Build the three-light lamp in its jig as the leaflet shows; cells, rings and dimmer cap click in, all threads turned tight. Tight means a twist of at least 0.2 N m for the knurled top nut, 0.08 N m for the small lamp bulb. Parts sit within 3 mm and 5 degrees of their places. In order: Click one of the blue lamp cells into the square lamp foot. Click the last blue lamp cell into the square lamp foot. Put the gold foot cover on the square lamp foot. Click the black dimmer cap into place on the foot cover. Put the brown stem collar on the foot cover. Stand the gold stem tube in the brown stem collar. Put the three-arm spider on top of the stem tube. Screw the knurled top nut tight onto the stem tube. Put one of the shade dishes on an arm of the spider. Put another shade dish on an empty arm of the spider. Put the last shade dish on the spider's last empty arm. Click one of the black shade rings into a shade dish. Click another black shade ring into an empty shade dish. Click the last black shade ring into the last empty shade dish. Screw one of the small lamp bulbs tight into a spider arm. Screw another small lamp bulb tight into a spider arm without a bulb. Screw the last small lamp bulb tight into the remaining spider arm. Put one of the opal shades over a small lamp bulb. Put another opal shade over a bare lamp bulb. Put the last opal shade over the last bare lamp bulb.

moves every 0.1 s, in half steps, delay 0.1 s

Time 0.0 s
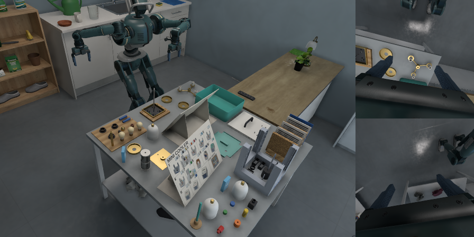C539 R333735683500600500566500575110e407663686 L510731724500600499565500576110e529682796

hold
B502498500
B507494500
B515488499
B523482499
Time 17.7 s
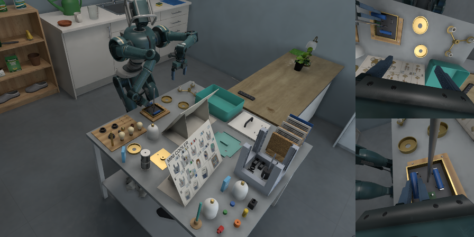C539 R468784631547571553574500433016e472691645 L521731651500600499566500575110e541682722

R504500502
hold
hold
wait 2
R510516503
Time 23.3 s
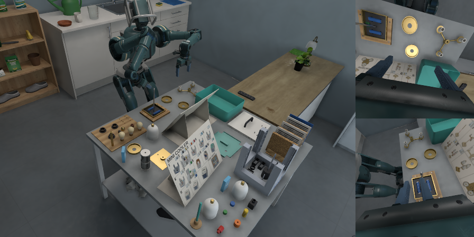C539 R468740624547571553574500433026e462658654 L529731664500600499566500575110e549682736

B499493500
B500491500
B500489500
B499487500
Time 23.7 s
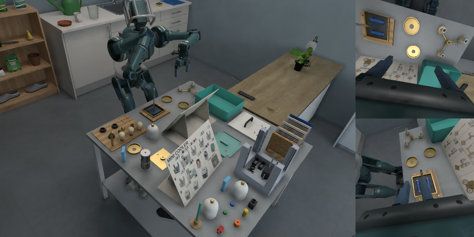C539 R465740622547571553574500433026e460658652 L526731662500600499566500575110e547682734

B499485500
B499483500
B498482500
B498480500
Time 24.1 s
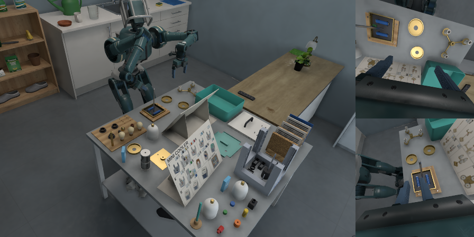C539 R460740617547571553574500433026e455658647 L521731657500600499566500575110e542682729

B498478500
B499476500
B499475500
B498473500
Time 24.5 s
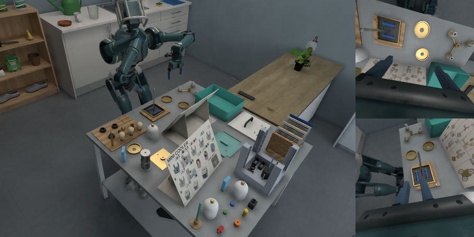C539 R453740610547571553574500433026e448658641 L514731650500600499566500575110e535682723

B497472500
B498470500
B498469500
B498468501
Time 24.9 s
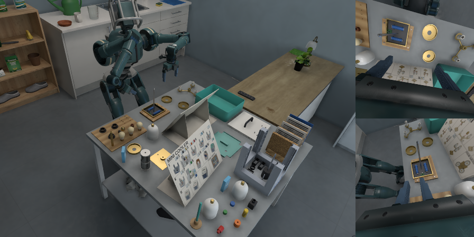C539 R444740601547571553574500433026e439658632 L504731641500600499566500575110e526682714

B497467501
B497465500
B497464500
B498464500
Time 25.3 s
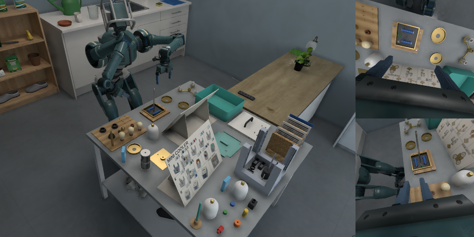C539 R433740591547571553574500433026e429658622 L494731631500600499566500575110e515682704

B498463500
B497462500
B497462500
B497462500
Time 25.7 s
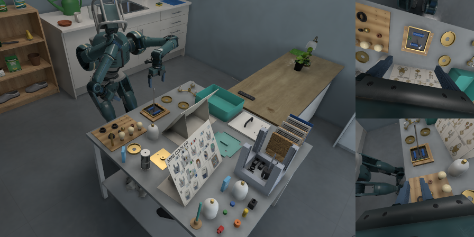C539 R421740579547571553574500433026e417658610 L482731619500600499566500575110e503682692

B497461500
B497460500
B497460500
B497461500
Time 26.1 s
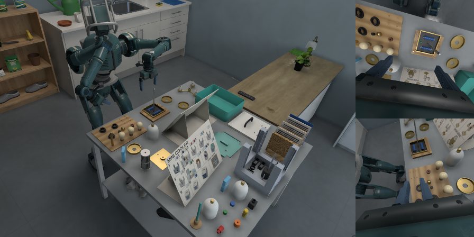C539 R408740567547571553574500433026e404658598 L469731607500600499566500575110e491682680

B497460500
B498460500
B498461501
B497462501
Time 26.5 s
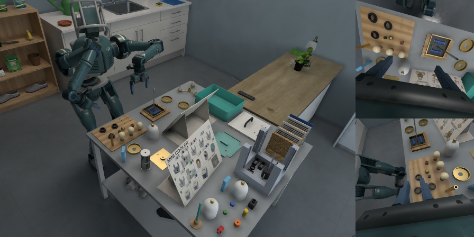C539 R395740555547571553574500433026e391658586 L456731594500600499566500575110e478682668

B497462500
B497462500
B497462500
B497463500
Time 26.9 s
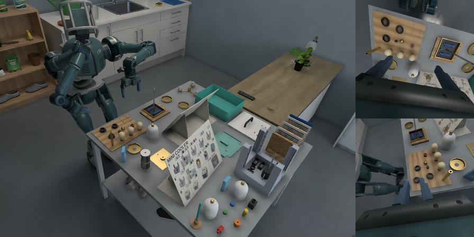C539 R385740544547571553575500433026e379658574 L445731584500600499566500575110e466682656

B497464500
B498465500
B498466500
B498467500
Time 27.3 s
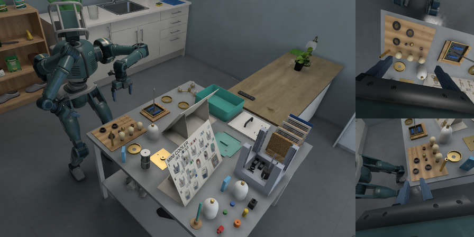C539 R372740532547571553575500433026e368658563 L432731572500600499566500575110e454682645

B497468500
B497469500
B498471500
B499473500
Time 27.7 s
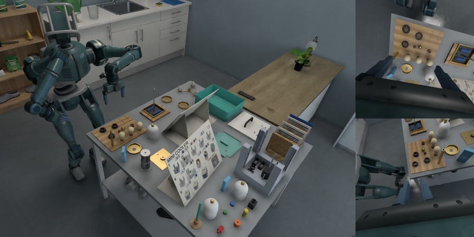C539 R362740522547571553575500433026e357658553 L422731562500600499566500575110e444682635

B498474500
B498475500
B498477500
B499479500
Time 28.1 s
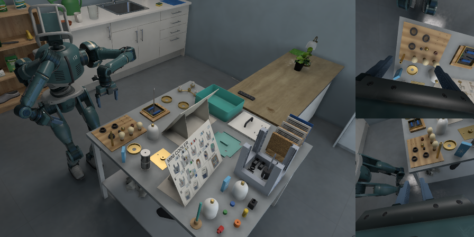C539 R353740514547571553575500433026e349658544 L414731554500600499566500575110e435682627

B499481501
B499483501
B498484500
B499486500
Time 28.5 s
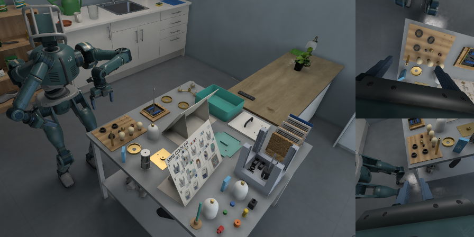C539 R348740508547571553575500434026e343658538 L408731548500600499566500575110e429682621

B499488500
B499490500
B499492500
B500494500
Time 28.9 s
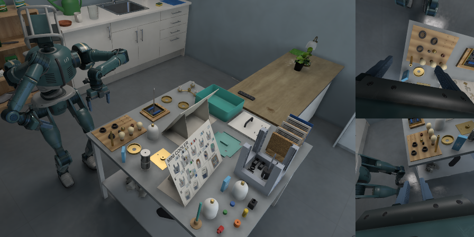C539 R344740505547571553575500433026e339658535 L405731545500600499566500575110e425682617

B500496500
hold
B500499501
B500497504
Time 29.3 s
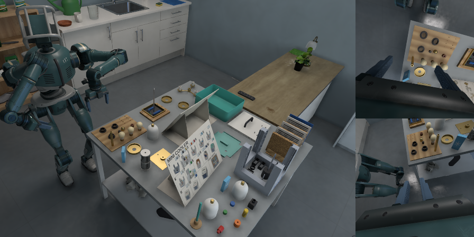C539 R343740504547571553575500434026e337658533 L404731544500600499566500575110e424682616

B500494509
B500492514
B501490518
B501487523
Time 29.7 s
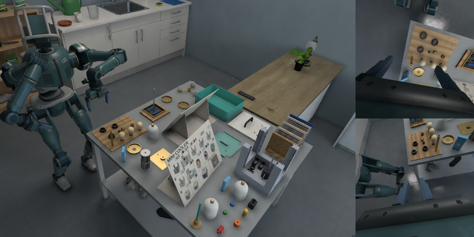C539 R345740503545571554577500436026e338658532 L404731545500600499563500577110e422682617

B501484527
B501482530
B501480535
B502478539
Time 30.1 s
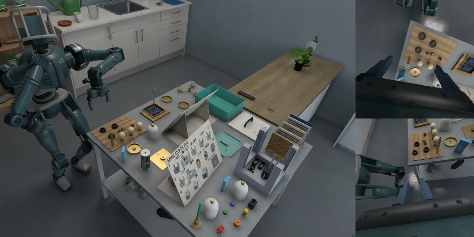C539 R350740501540571558582500443026e340658530 L405731548500600499556500583110e417682621

B502476542
B502473545
B502471549
B503470552
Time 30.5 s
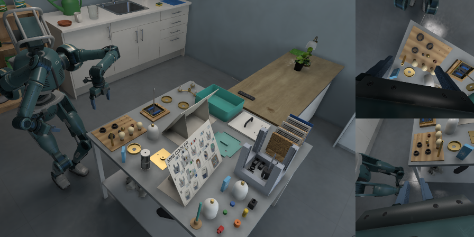C539 R358740498532571563589500455026e344658526 L406731552500600499545500589110e409682626

B503469555
B503468557
B503465560
B503464562
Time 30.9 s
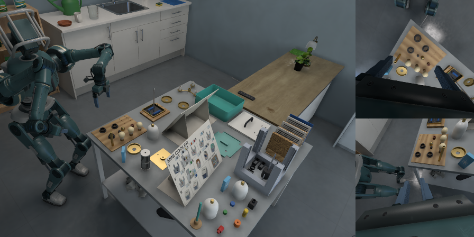C539 R367740497522571567595500468026e350658522 L407731558500600499531500595110e397682632

B504463564
B504462566
B504462565
B504462566
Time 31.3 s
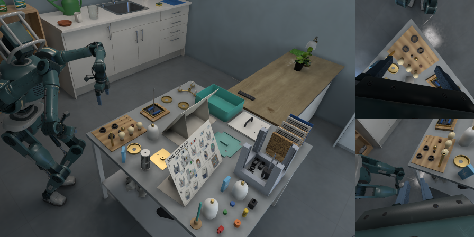C539 R379740497509571570599500488026e357658518 L406731565501600500512500599110e382682635

B504462567
B504462568
B504461568
B503461567
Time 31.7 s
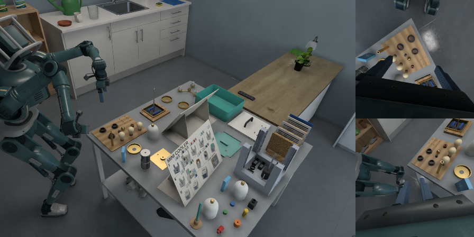C539 R393740501492571570599500511026e366658517 L403731573501600500488500599110e366682636

B503462566
B504462566
B504463565
B504464562
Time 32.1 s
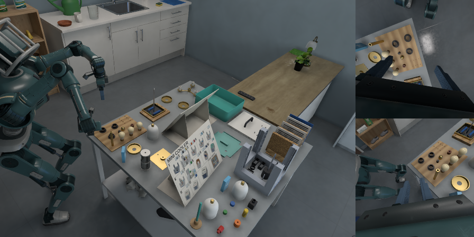C539 R404740507478571567595500531026e375658516 L400731579501600500468500595110e349682633

B503465560
B503466559
B503467557
B503470554
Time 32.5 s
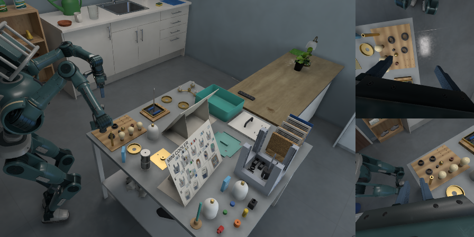C539 R413740514466571562587500549026e382658518 L395731584501600500451500587110e336682628

B502471551
B502473547
B502474544
B502476541
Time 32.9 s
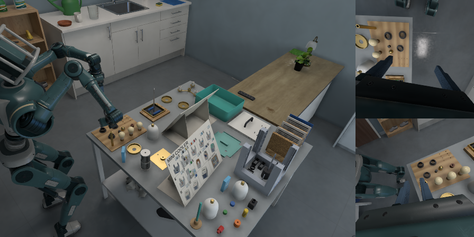C539 R419740520457571556580500560026e389658520 L391731587501600500439500580110e325682621

B502479537
B501481534
B501483530
B501485525
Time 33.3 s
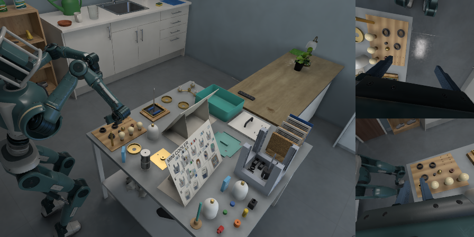C539 R423740527451571550571500570026e393658523 L387731590501600500430500571110e318682615

B501488521
B500491517
B500493512
B500495507
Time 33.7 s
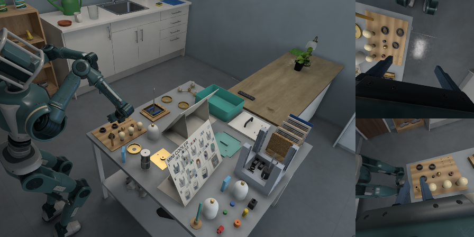C539 R425740530448571547567500574026e395658524 L385731591501600500425500567110e314682612

hold
hold
hold
hold
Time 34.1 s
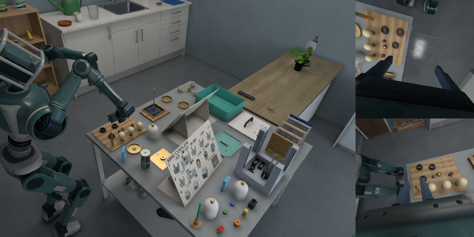C539 R425740530447571547567500575026e396658524 L385731591501600500425500566110e314682611

hold
R519512496504488486519
R539526491505476472500
R556538487507462461500
R564542485507452455500
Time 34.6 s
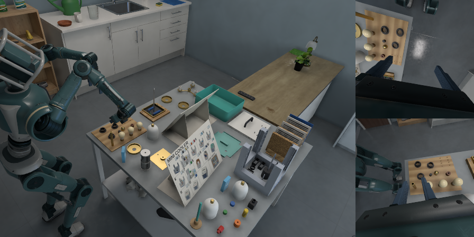C539 R428742529450574545561494579034e397660525 L385731591501600500425500566110e314682611

R562540485506446452500
R558538485504444452500e505514507
R556536487501440454500
R554532486499438458500
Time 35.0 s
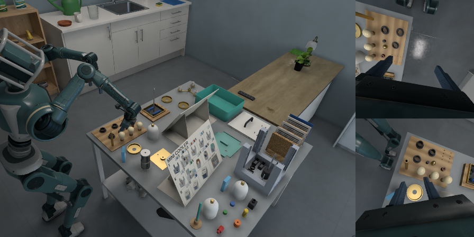C539 R442750526463587532523475594045e400664526 L385731591501600500425500566110e314682611

R554532486495438461500
R552530486492436463500
R550530486490436467500e499520510
R552528486486434468500e499520510
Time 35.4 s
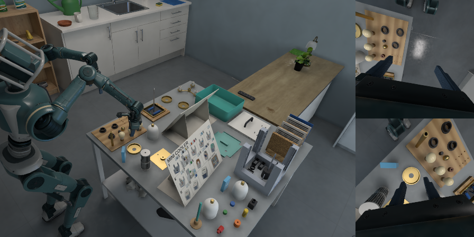C539 R455758523483598514463481591045e400669529 L385731591501600500425500566110e314682611

R550528486483434472500e497524512
R550528486481432476500e496528514
R550528486477432477500e498532514
R550526486474434479500e499532512
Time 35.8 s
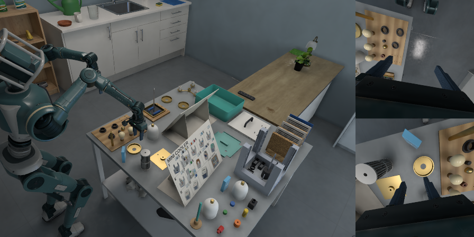C539 R467765519502600497421503561045e400675532 L385731591501600500425500566110e314682611

R550526486470436484500e501538512
R552524486467436486500e503544512
R552526486465436488500e503544510
R552526486461438491500e505550509
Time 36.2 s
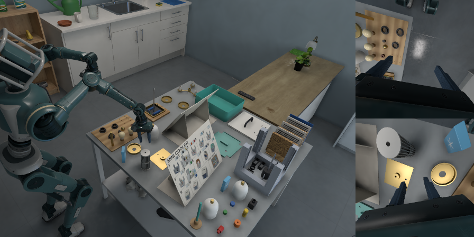C539 R478770516521596480403523512045e400683534 L385731591501600500425500566110e314682611

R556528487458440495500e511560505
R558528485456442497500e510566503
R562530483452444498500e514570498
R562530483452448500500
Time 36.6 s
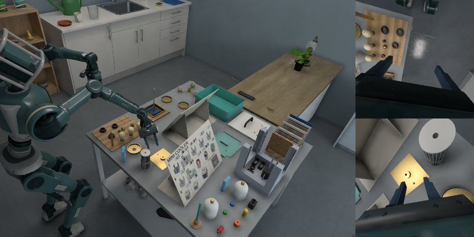C539 R491776513538585464411522460045e403695535 L385731591501600500425500566110e314682611

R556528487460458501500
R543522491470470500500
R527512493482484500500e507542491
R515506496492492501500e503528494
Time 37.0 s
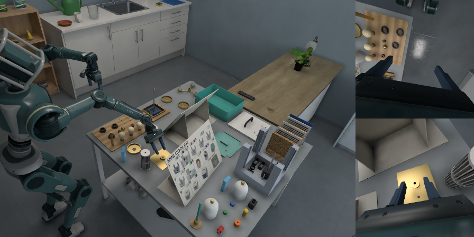C539 R503782511551573454430504429045e407710533 L385731591501600500425500566110e314682611

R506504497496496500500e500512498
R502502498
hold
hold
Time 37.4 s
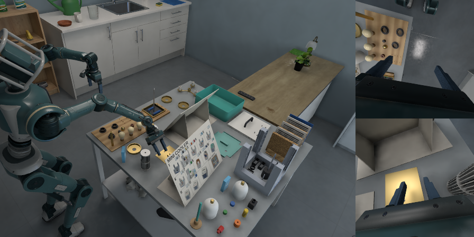C539 R505783510552571452433500426045e407714532 L385731591501600500425500566110e314682611

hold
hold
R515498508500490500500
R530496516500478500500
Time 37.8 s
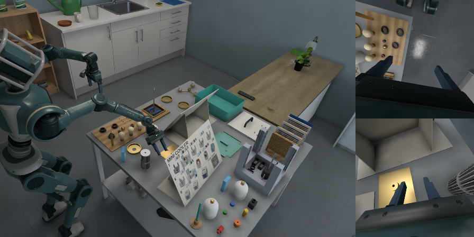C539 R505783510552570452433500426045e407713532 L385731591501600500425500566110e314682611

R540496523502468502500
R541496527502460502500e517488492
R538496523500464500500e513490491
R528496517500474498500e517490492
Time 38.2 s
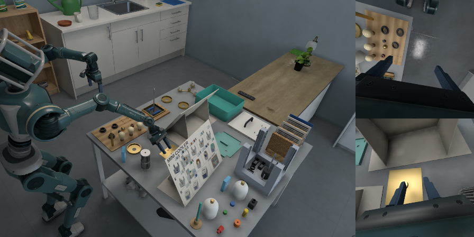C539 R512782514560571463448500415045e411711530 L385731591501600500425500566110e314682611

R519498512502484500500e515486492
R509500507e511490493
R504500502500498500500e506496497
Re500500500
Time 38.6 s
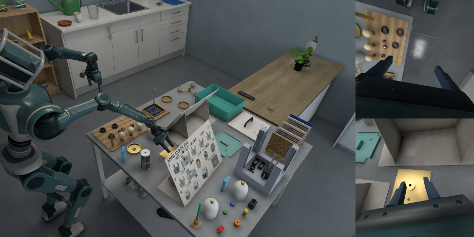C539 R517781517565571474463500407045e414709528 L385731591501600500425500566110e314682611

R500500500
hold
hold
R511500507500490500500
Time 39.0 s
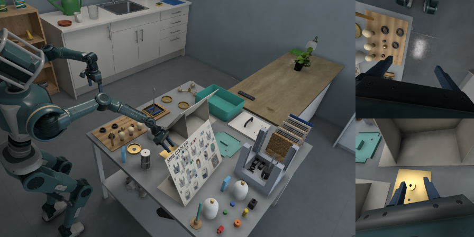C539 R517781518566571474464500407045e414709528 L385731591501600500425500566110e314682611

R520500515500480500500
R522500517500478500500e518492488
R516500514500480500500e515492490
R513500510500484500500
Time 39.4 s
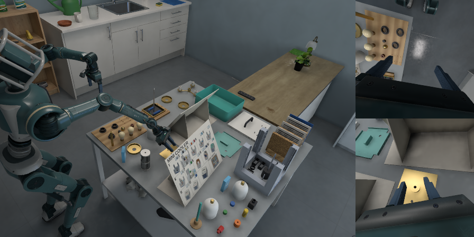C539 R521781520569571483476500403045e417708527 L385731591501600500425500566110e314682611

R509500505502492500500
hold
R500500502500498500500
hold
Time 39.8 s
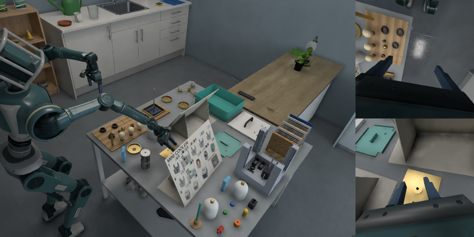C539 R523781521569571487482500402045e419706525 L385731591501600500425500566110e314682611

hold
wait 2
Re491520507
Re483528510
R500502502e483530508
